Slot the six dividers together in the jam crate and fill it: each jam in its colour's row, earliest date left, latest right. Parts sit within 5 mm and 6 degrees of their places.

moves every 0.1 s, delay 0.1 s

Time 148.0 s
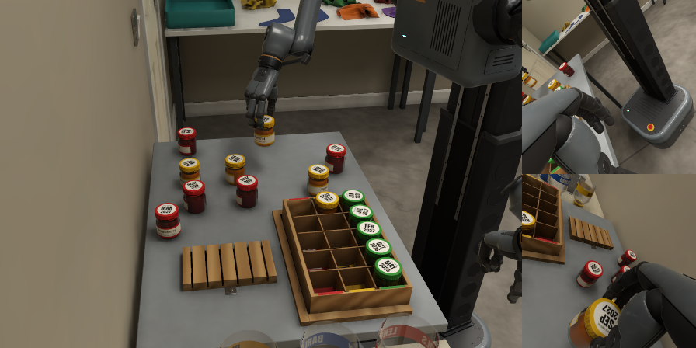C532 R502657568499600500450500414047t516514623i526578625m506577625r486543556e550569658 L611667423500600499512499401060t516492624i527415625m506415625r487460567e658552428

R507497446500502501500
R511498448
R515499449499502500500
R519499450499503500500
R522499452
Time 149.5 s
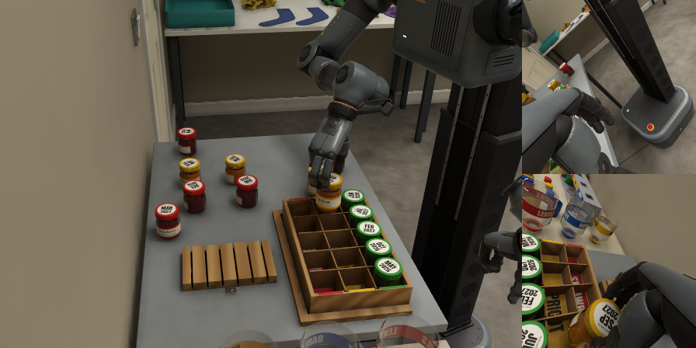C532 R539657491498600500440499420047t516514623i526578625m506577625r486543556e541628599 L611667423500600499512499401060t516492624i527415625m506415625r487460567e658552428

hold
hold
R500499501500501500500
hold
hold
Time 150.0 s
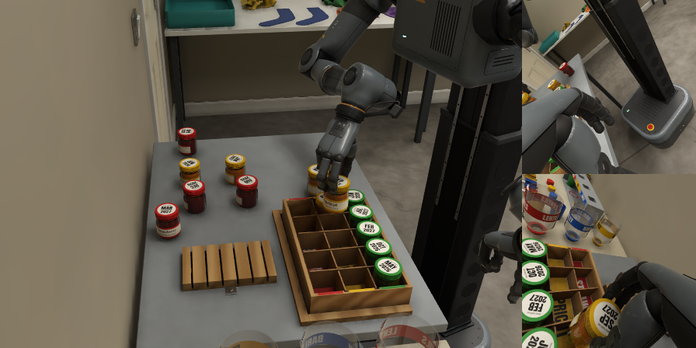C532 R542657490498600500439499420047t516514623i526578625m506577625r486543556e542629597 L611667423500600499512499401060t516492624i527415625m506415625r487460567e658552428

R500507501499500500500
R500515501498500500500
R500522502
R500525501
R501526500
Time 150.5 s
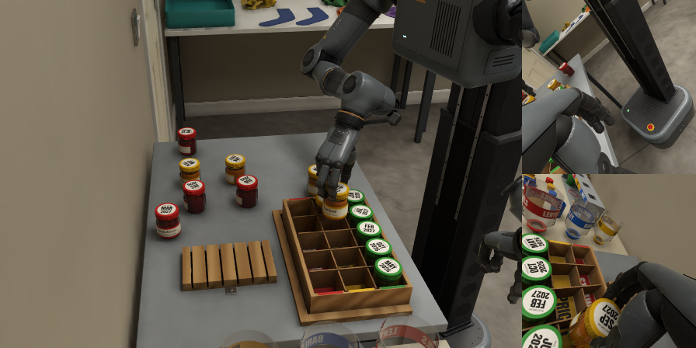C532 R542663490498600499439498421047t516514623i526578625m506577625r486543556e543630599 L611667423500600499512499401060t516492624i527415625m506415625r487460567e658552428

R501526500
R500523500e503501503
R500519500e501501502
R500514501
R500510501
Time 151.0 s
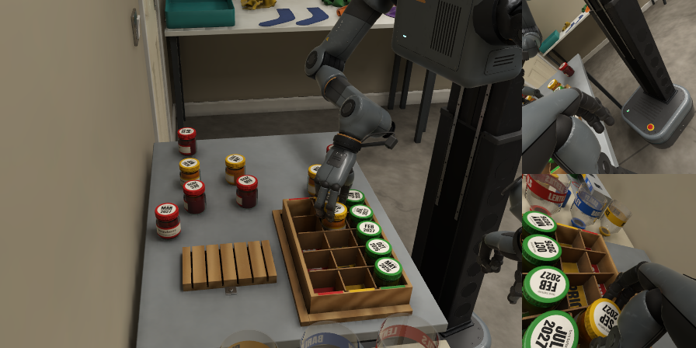C532 R542676490498600499439498420047t516514623i526578625m506577625r486543556e546631600 L611667423500600499512499401060t516492624i527415625m506415625r487460567e658552428

R500504500
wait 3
Rt501510499i500494499m500495499
Rt500499500i500499500m500499500
Ri500501500m500501500
Rt500499500i500502500m500502500
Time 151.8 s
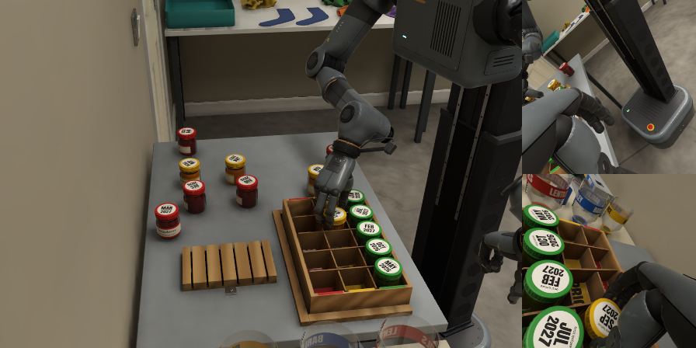C532 R542679490498600499439498421048t516514623i526579625m506578625r486543556e546631600 L611667423500600499512499401060t516492624i527415625m506415625r487460567e658552428

Rt500499500i500502500m500502500
Rt500498500i500503500m500503500
Rt500496500i500505500m500505500r500499504
R500498500i500503500r500499505
R500491500t501498500r500499505
R498483501r500499505
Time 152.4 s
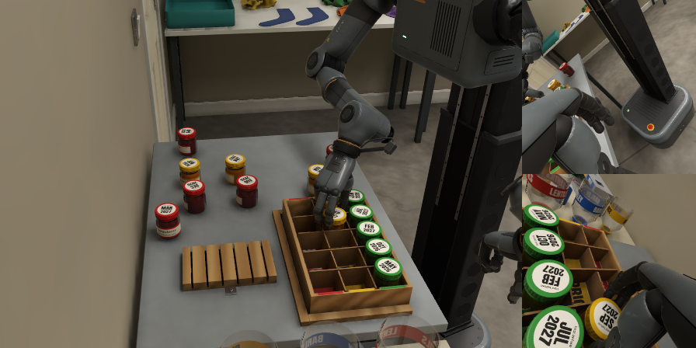C532 R542679490498600499439498421058t516510623i527584625m506583625r487542558e546631601 L611667423500600499512499401060t516492624i527415625m506415625r487460567e658552428

R490479505r500499505
R479479511t500498500i500502500m500502500r500499504
R466485518
R457493524r500500501e484482525
R455498528
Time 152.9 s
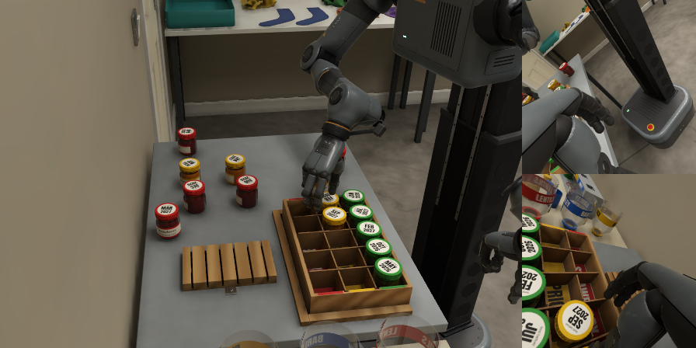C532 R533669494498600499439498421062t517508623i527586625m506586625r487540566e542628605 L611667423500600499512500401060t516492624i527415625m506415625r487460567e658552428

R456500531
R459501534501500500500
R461501536
R463501537
R465501539e496475530
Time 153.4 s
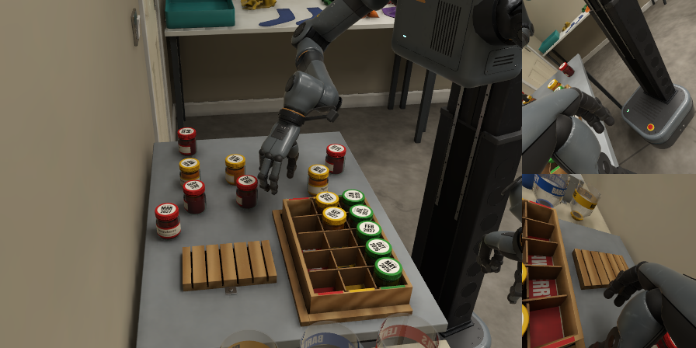C532 R509669512498600500439499420063t517507623i527586625m506586625r487540566e537617622 L611667423500600499512500401060t516492624i527415625m506415625r487460567e658552428

R467501542
R468501543
R472502545
R475503546501500500500
R478505545
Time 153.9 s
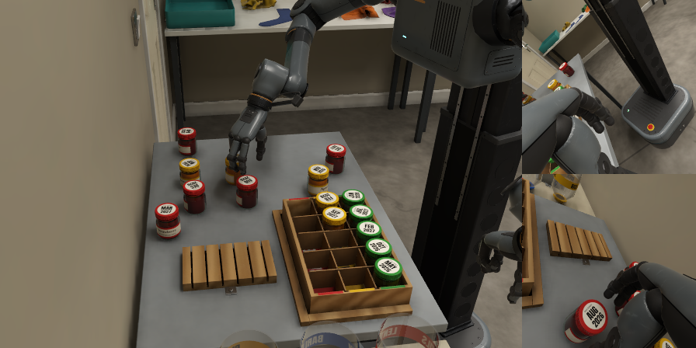C532 R491670535498600499439499420063t517507623i527586625m506586625r487540566e537603638 L611667423500600499512499401060t516492624i527415625m506415625r487460567e658552428

R481508541
R487508531
R493506521
R496503510
hold
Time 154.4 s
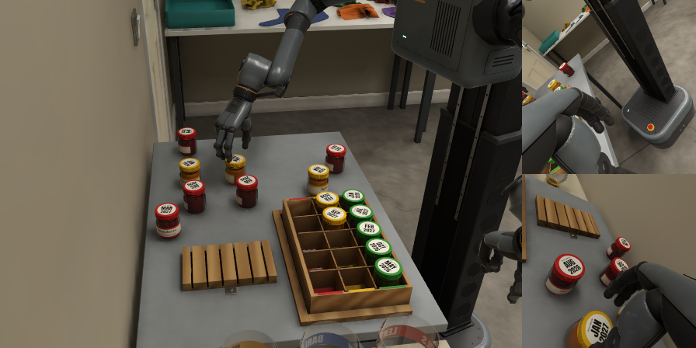C532 R482673554498600500440499420063t517507623i527586625m506586625r487540566e540593647 L611667423500600499512499401060t516492624i527415625m506415625r487460567e658552428

hold
hold
hold
R501501500
R501507500
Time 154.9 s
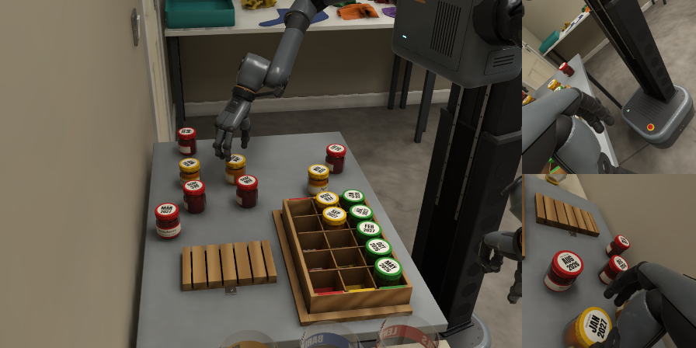C532 R482673555498600500440499420063t517507623i527586625m506586625r487540566e540593647 L611667423500600499512499401060t516492624i527415625m506415625r487460567e658552428

R500513501
R500515501
R500514500t500504500i500498500m500497500
R500509500t500509500i499492500m500492500
R500505500t500513500i499488500m500488500
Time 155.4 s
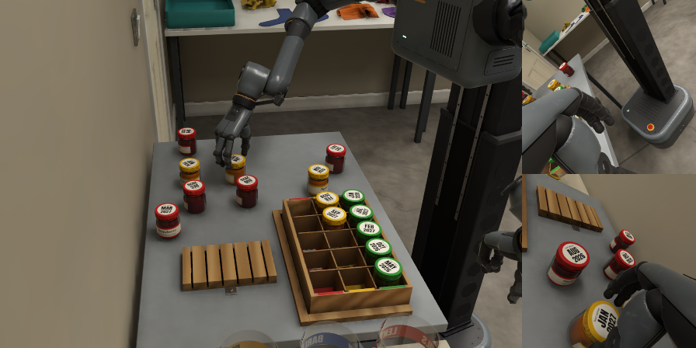C532 R482680555498600501440499420060t517509623i527585625m506585625r487540566e540597645 L611667423500600499512499401060t516492624i527415625m506415625r487460567e658552428

Rt500512500i499488500m500488500
Rt501500500i500501500m500500499
Rt501508499i500498499m500498498r500500499
R500501501t501516498i500495499m500494498r500500497
Rt501519497i499491499m500491498
Rr500500497
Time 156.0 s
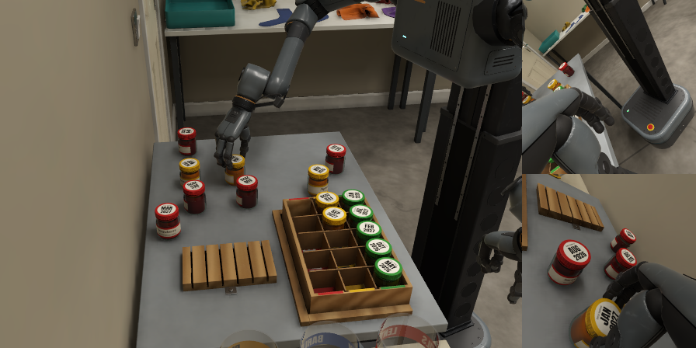C532 R482681555498600500440499420048t517515623i527580625m506579624r487540565e541598645 L611667423500600499512499401060t516492624i527415625m506415625r487460567e658552428

R500495500t502519497i499488499m500488498r500500497
R500487500
R500475497r500500497
R502464493
R506459483r500501497e492482501
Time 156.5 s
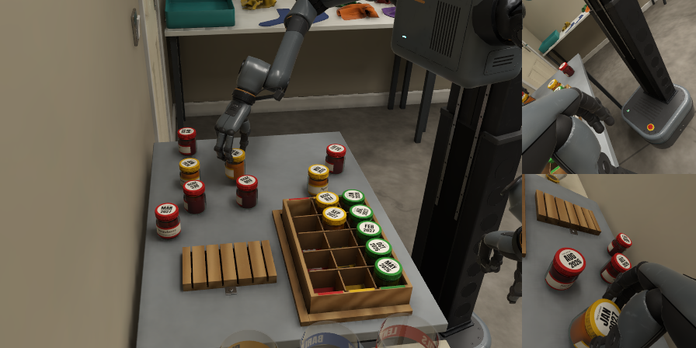C532 R482676555498600501439500420047t517515624i526579625m506578625r487540561e540594646 L611667423500600499512499401060t516492624i527415625m506415625r487460567e658552428

R510462472e488491493
R513469463
R516478457r500501498
R519487455
R522493455
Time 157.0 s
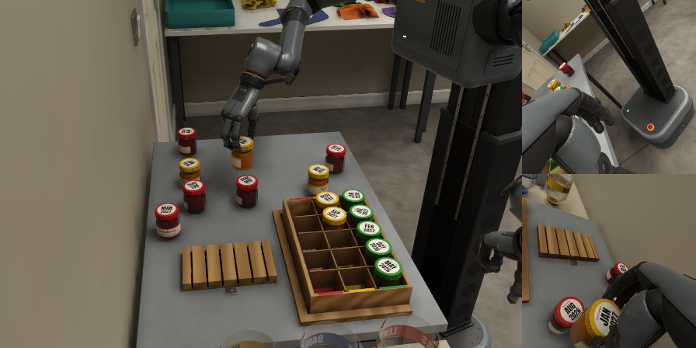C532 R488658539498600500439499421047t517515624i526578625m506578625r487542558e535593642 L611667423500600499512499401060t516492624i527415625m506415625r487460567e658552428

R524495455
R526498455
R527499456e491522465
R529500458e493519464
R531499460e496518463
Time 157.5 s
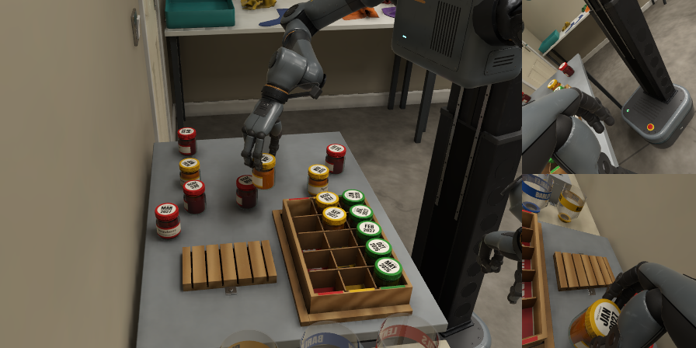C532 R503656512498600500439499421047t517515624i526578625m506578625r486542556e529607624 L611667423500600499512499401060t516492624i527415625m506415625r487460567e658552428

R533499461
R535500462
R536500464
R537499465
R539500466e506510462
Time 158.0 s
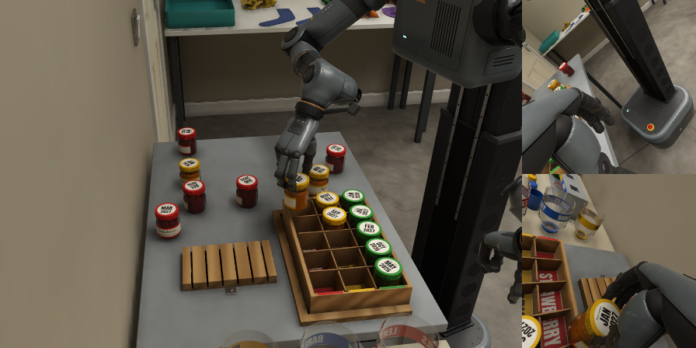C532 R522656490498600500439499421047t517515624i526578625m506578625r486542556e529617603 L611667423500600499512499401060t516492624i527415625m506415625r487460567e658552428

R539500469e507508464
R538499472e509508466
R533499478e510506472
R524499485e508504480
R514499492e505502489
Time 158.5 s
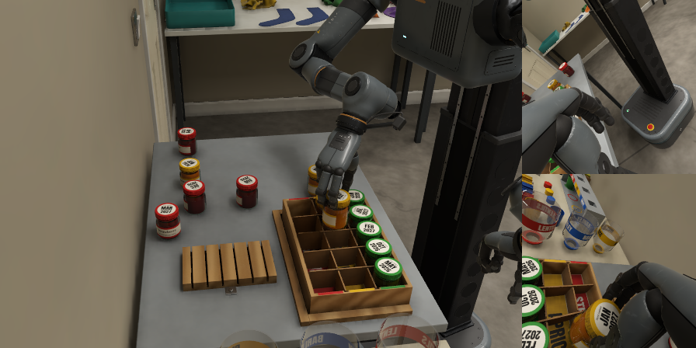C532 R542657475498600500439499421047t517515624i526578625m506578625r486542556e534622584 L611667423500600499512499401060t516492624i527415625m506415625r487460567e658552428

R505499497e502501496
Re500500499
hold
hold
hold
R501510501499500499500
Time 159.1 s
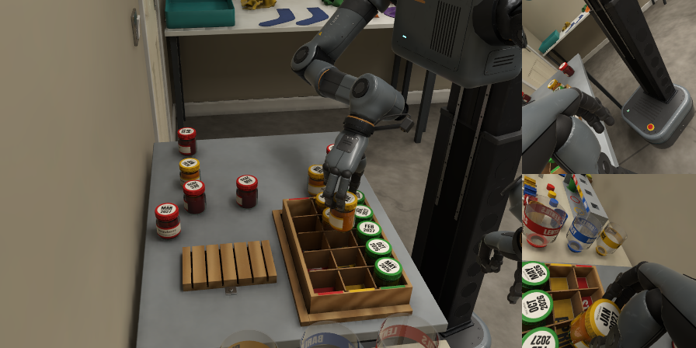C532 R544657474498600500439499421047t517515624i526578625m506578625r486542556e535623581 L611667423500600499512499401060t516492624i527415625m506415625r487460567e658552428

R501521501
R500528502
R500530501
R500531500e505504503
R501528500e504503501
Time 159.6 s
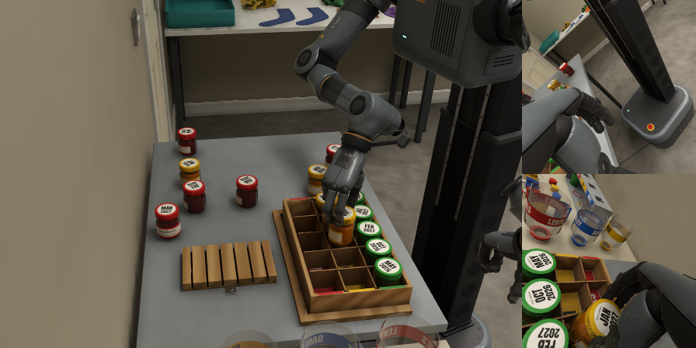C532 R544668474499600499439499421047t517515624i526578625m506578625r486542556e538625583 L611667423500600499512499401060t516492624i527415625m506415625r487460567e658552428

R500521500e504503501
R500514501e504503501
R500506501e502502501
R501501500t501520496m500490497r500501500
hold
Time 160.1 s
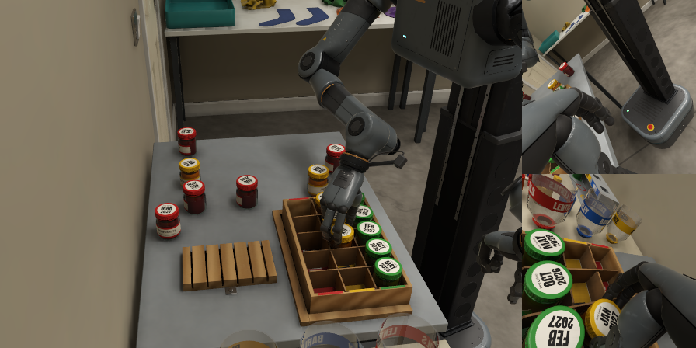C532 R544679474499600499439499420047t517515624i526578625m506578625r486542556e540627583 L611667423500600499512499401060t516492624i527415625m506415625r487460567e658552428

hold
Rt501515498i500492499m500492498
Rt501505500i500498500m500497500
Rt501500500i500501500m500501500
Rt500499500i500502500m500501500
Rt500499500i500502500m500502500
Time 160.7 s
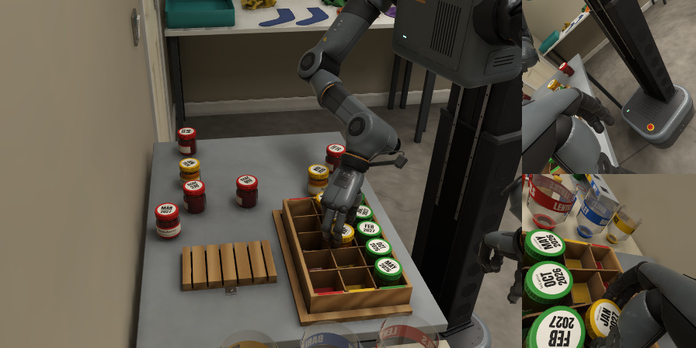C532 R544679474499600499439499420050t516513624i527580625m506579625r486543556e540627583 L611667423500600499512499401060t516492624i527415625m506415625r487460567e658552428

Rt500498500i500502500m500502500
Rt500495500i500505500m500505500r500499502
Ri500504500r500498505
R499499500t501497500r500497507
Rt501500500r500498506
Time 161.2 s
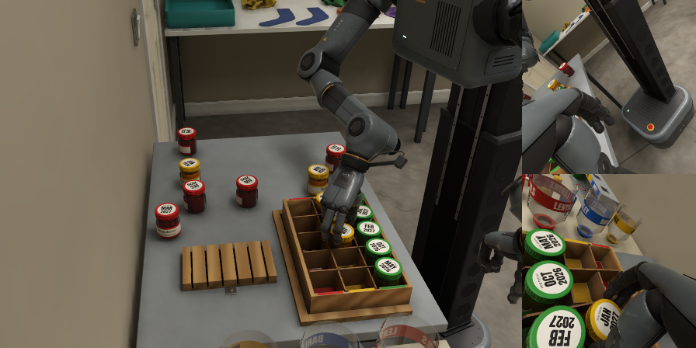C532 R544679474499600499439499420059t516509624i527585625m506584625r487541560e540627583 L611667423500600499512499401060t516492624i527415625m506415625r487460567e658552428

Rr500499505
hold
Rr500500502
hold
R500496500
R500489500
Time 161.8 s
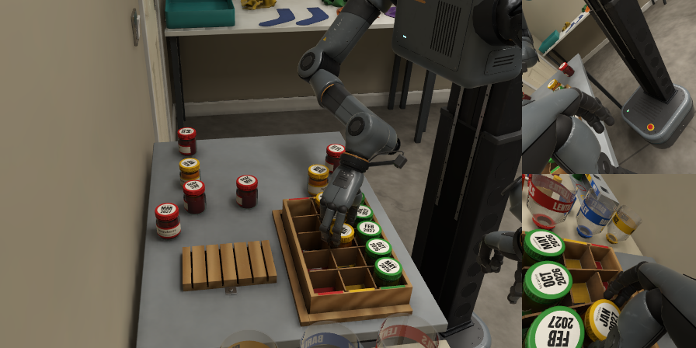C532 R544678474499600499439499420059t517509624i527585625m506585625r487540566e540627583 L611667423500600499512499401060t516492624i527415625m506415625r487460567e658552428

R500484501500498500500
R499484503500494500500
R499486511500489500500t500498500i500502500m500502500
R498488521500485500500e481486525
R497492532500483500500
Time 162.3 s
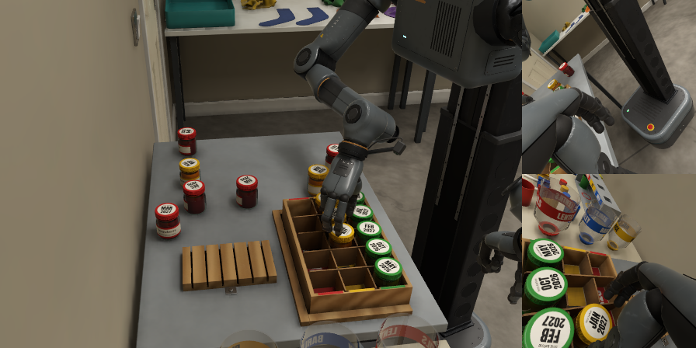C532 R544671476499600499447499415060t517509624i527585625m506585625r487540566e536624586 L611667423500600500512500401060t516492624i527415625m506415625r487460567e658552428

R496496542500483500500
R496499546500483500500
R497500545501483499500
R497501543501483499500e489469542
R496502542500483500500e490465539
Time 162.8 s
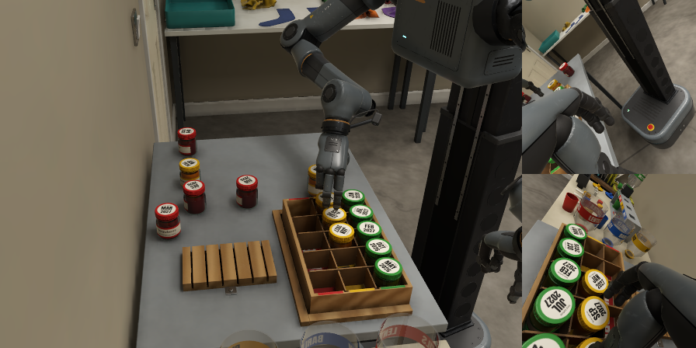C532 R542669498499600499477499403063t517507624i527587625m506587625r487540566e528614610 L611667423500600499512499401060t516492624i527415625m506415625r487460567e658552428

R496502542500483500500e493463537
R496502543501483499500e495461533
R496502543501482499500
R496504542501482499500
R496506540501483500500
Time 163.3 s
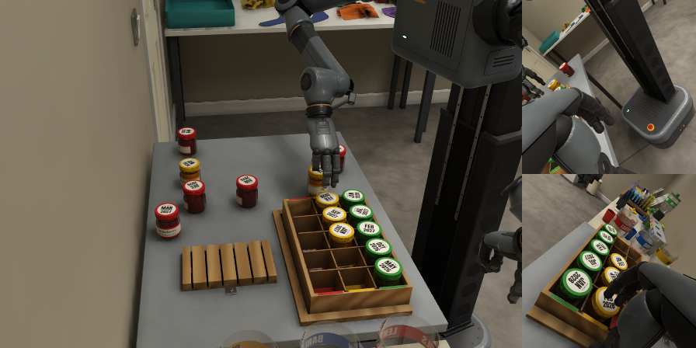C532 R540670521499600499510499401063t517507624i527587625m506587625r487540566e525593630 L611667423500600499512499401060t516492624i527415625m506415625r487460567e658552428

R496508538501484500500
R496507532500487499500
R497506523500491499500
R498504513501494500500
R499502505
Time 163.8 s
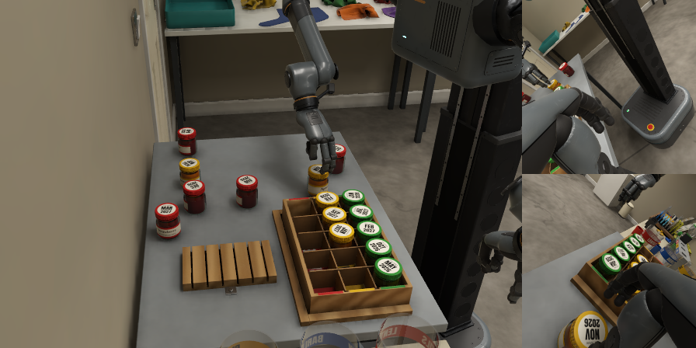C532 R538673539499600499535499406063t517507624i527587625m506587625r487540566e524576636 L611667423500600499512499401060t516492624i527415625m506415625r487460567e658552428

hold
hold
hold
R500507500
R500514500
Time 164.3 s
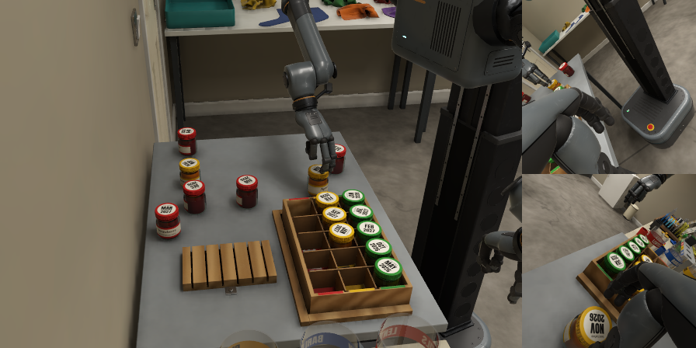C532 R538674541499600500538500408063t517507624i527587625m506587625r487540566e523574635 L611667423500600499512499401060t516492624i527415625m506415625r487460567e658552428

R500516500
R500514500t500503500i500499500m500497500
R500509500t500509500i499493500m500492500
R500505500t500512500i499489500m500488500
R501502500t500511500i499489500m500488500
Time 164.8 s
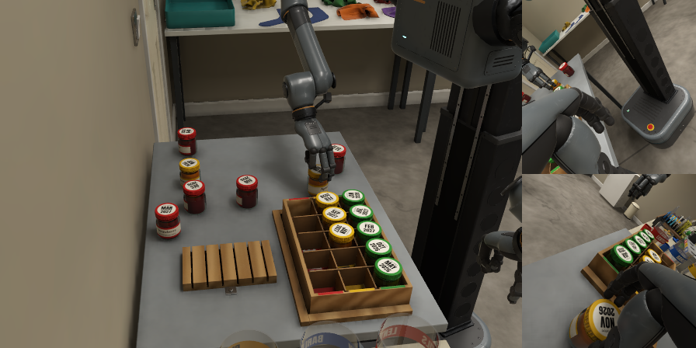C532 R537681541499600500538500408058t517510624i527585625m506584625r487540566e523579634 L611667423500600499512499401060t516492624i527415625m506415625r487460567e658552428

Rt500499500i500496500m500499500
Rt501506499i500498499m500498498
Rt501515498i500495499m500495498r500500497
Rt502521497i499492499m500491498
Rr500500497
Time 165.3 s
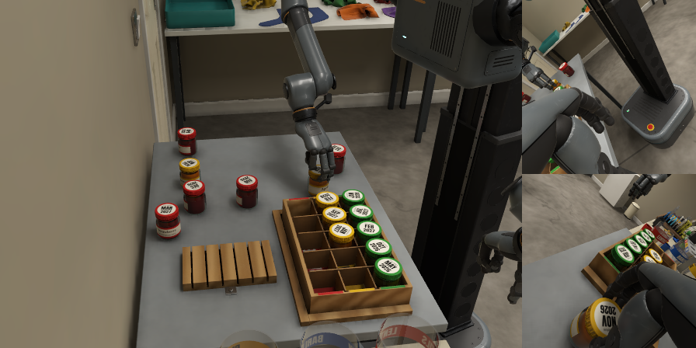C532 R538681541499600500538500408048t517515623i526579625m506578624r487540565e523580634 L611667423500600499512499401060t516492624i527415625m506415625r487460567e658552428

R500495500500501500500t502520497i499489499m500489498r500500497
R500487500500502500500r500500497
R500476497500505500500r500500497
R500466493500511500500r500500497
R502463485500516500500
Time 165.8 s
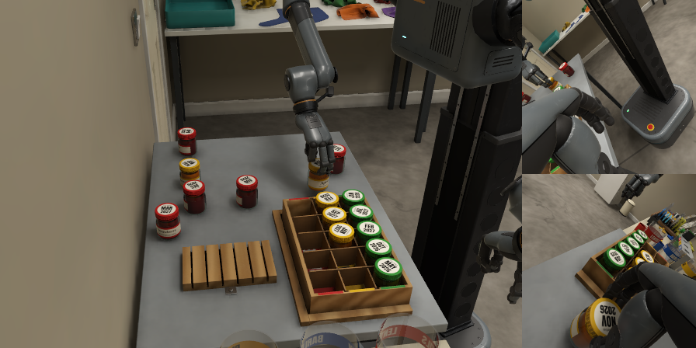C532 R538674540499600500532501405047t517515624i526579625m506578625r487540560e525578636 L611667423500600499512499401060t516492624i527415625m506415625r487460567e658552428

R503466477500518500500
R503471467500518500500r500501498
R504477458500518500500
R504483451500517501500e487537466
R504490448499516501500r500502499e487539456
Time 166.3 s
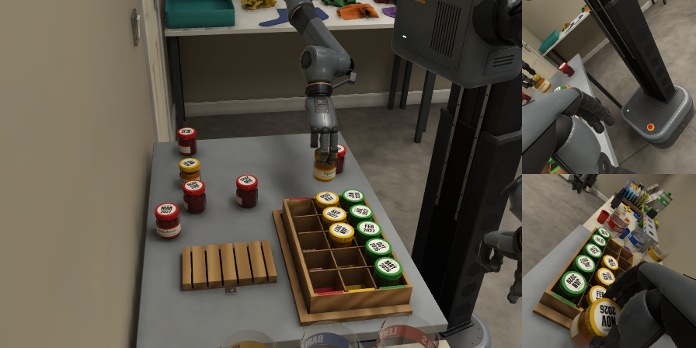C532 R539659526500600501502501400047t517515624i526579625m506578625r487541557e526586635 L611667423500600499512499401060t516492624i527415625m506415625r487460567e658552428

R505494446499515500500
R506498446500515500500
R506499446500515501500
R506500446499515501500
R505500446499515501500e507520441
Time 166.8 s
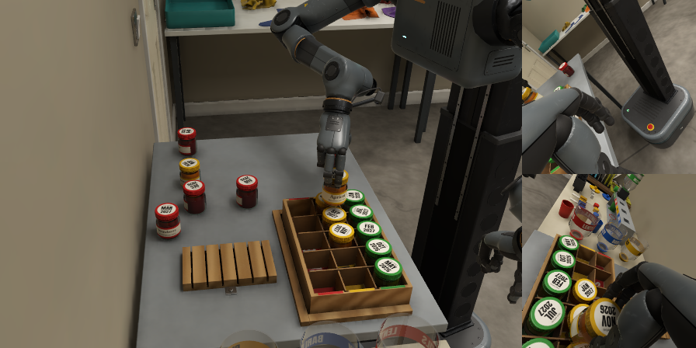C532 R542656493499600500470500405047t517515624i526579625m506578625r486543556e522606607 L611667423500600499512499401060t516492624i527415625m506415625r487460567e658552428

R505500447500515500500e509513440
R505500448500515500500e513509441
R505501449499514501500e517506444
R505500457499512501500
R504500470500508501500
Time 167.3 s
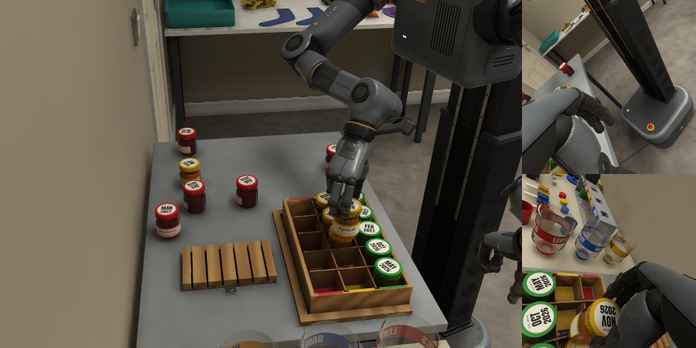C532 R545656467499600500446500416047t517515624i526579625m506578625r486543556e528614574 L611667423500600499512499401060t516492624i527415625m506415625r487460567e658552428

R502500483500505500500
R500500494
hold
R500499501
hold
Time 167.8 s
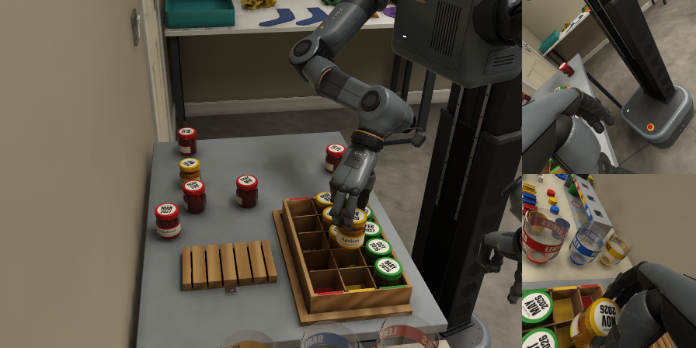C532 R546657458499600500439500421047t517515624i526579625m506578625r486543556e533614565 L611667423500600499512499401060t516492624i527415625m506415625r487460567e658552428

R501503500
R501511501
R500518502
R500523502
R500526501
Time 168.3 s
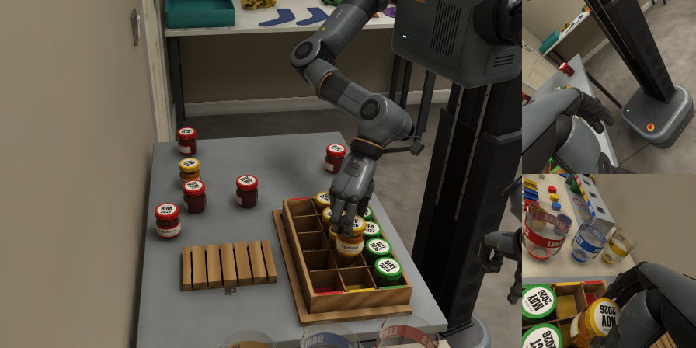C532 R546662459499600500439499421047t517515624i526579625m506578625r486543556e534615565 L611667423500600499512499401060t516492624i527415625m506415625r487460567e658552428

R500527500e504505501
R500525500e504504500
R500521500e505504500
R500516500e505504500
R501512501e503503500
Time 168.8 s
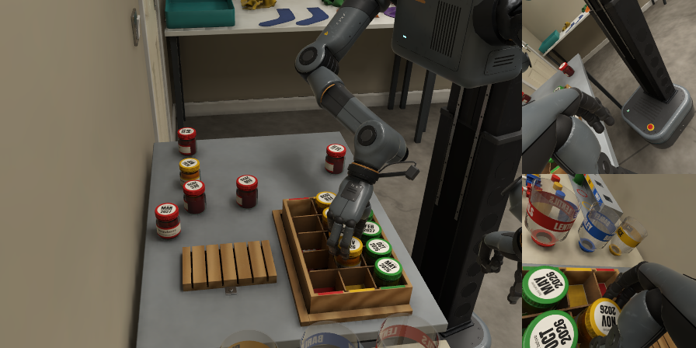C532 R546676458499600500439500421047t517515624i526579625m506578625r486543556e537618566 L611667423500600499512499401060t516492624i527415625m506415625r487460567e658552428

R501507501
R500502500
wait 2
Rt501510499i500495499m500495499
Rt499500500i500499500m500499500
Rt500499500i500501500m500501500
Rt500499500i500502500m500502500
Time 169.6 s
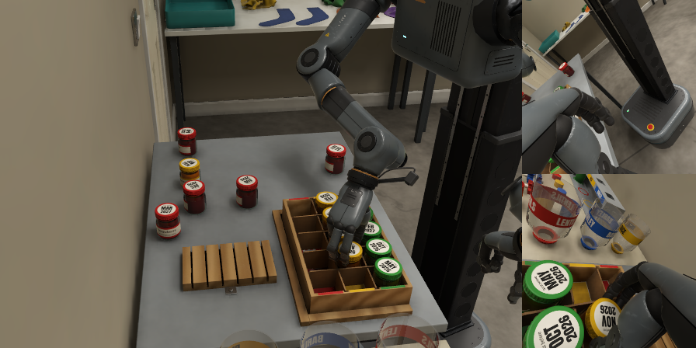C532 R546679459499600500439499421048t517514624i526579625m506578625r486543556e537619566 L611667423500600499512499401060t516492624i527415625m506415625r487460567e658552428

Rt500499500i500502500m500502500
Rt500498500i500503500m500503500
Rt500495500i500504500m500505500r500499504
R500498500t500496500r500499505
R500492500t500498500r500499505
R499485501r500499505
R494479507r500499505
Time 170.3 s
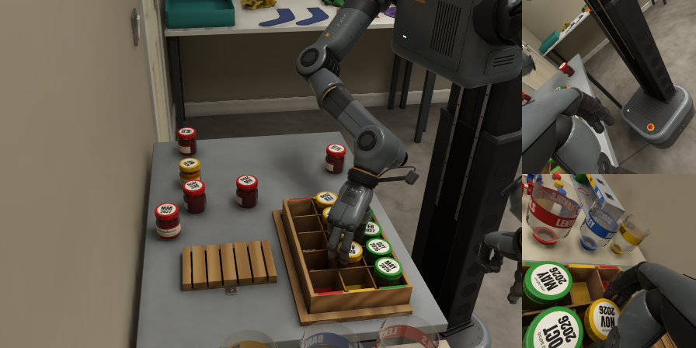C532 R546677459499600500439499421060t516509624i527585625m506585625r487542561e537619566 L611667423500600499512499401060t516492624i527415625m506415625r487460567e658552428

R486478514t500498500i500502500m500502500r500499504
R476484523
R468491531r500500501e480492534
R464497536e481491539
R463499536e485491540
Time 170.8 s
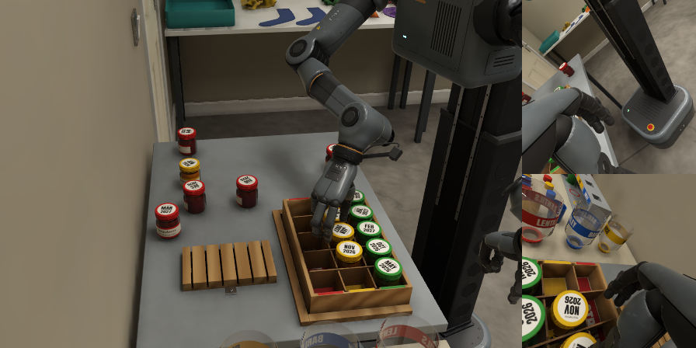C532 R536669468499600500439499421063t516507624i527586625m506587625r487540566e529616577 L611667423500600500512500401060t516492624i527415625m506415625r487460567e658552428

R464501536e488491539
R464501535e490489538
R463501535e492487537
R463501536e494486536
R463501536500500500500e496485534
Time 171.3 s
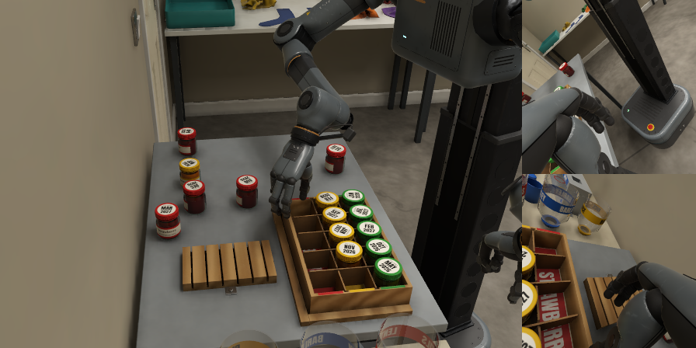C532 R516669488499600500439499421063t516507624i527586625m506587625r487540566e523610598 L611667423500600499512500401060t516492624i527415625m506415625r487460567e658552428

R464501535e497484532
R464500535e498483530
R464501535e500483529
R463501535e500482525
R463501536e500481522
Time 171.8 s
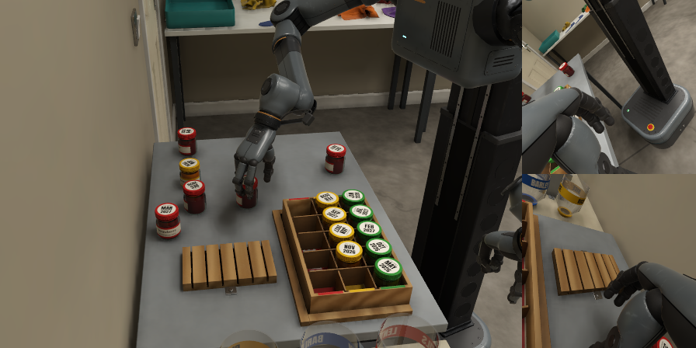C532 R497669505499600500439499421063t516507624i527586625m506587625r487540566e521601615 L611667423500600499512499401060t516492624i527415625m506415625r487460567e658552428

R463501536e501481521
R463501535e501482517
R464501535e500482514
R464501535
R463501536
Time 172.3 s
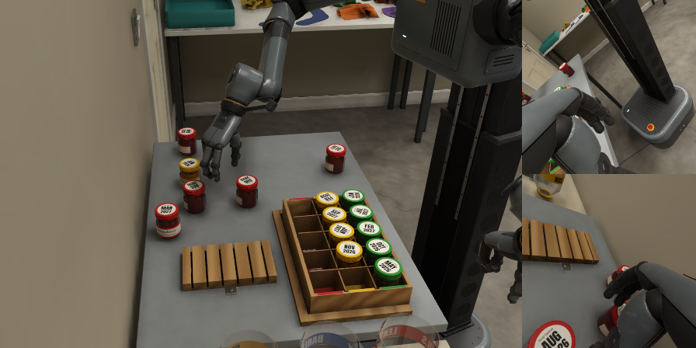C532 R475670527499600500439499421063t516507624i527586625m506587625r487540566e521591626 L611667423500600499512499401060t516492624i527415625m506415625r487460567e658552428

R464503535
R466506533
R469507530
R476506523
R484505515
